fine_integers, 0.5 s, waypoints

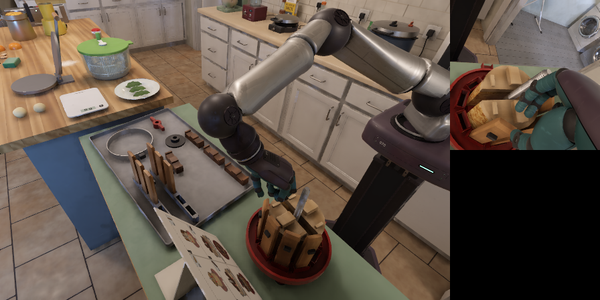R 549 -83 1096, 0 2 -100, -77 64 2, 22, tips 15 28 124, 23 65 125, 6 66 126, -10 40 66, -21 40 59. Base. Camera 852 142 1536, -45 -60 -66, -82 58 4
54929,-8304,109559,-13292,28377,375,2221,1467,2831,12420,2343,6508,12512,631,6597,12563,-1003,4007,6584,-2114,3953,5910,0,0,0

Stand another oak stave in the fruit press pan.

54910,-8157,109569,-13300,28393,340,2265,1466,2868,12438,2339,6490,12507,627,6628,12577,-1006,4012,6604,-2094,3978,5864,0,-4154,2
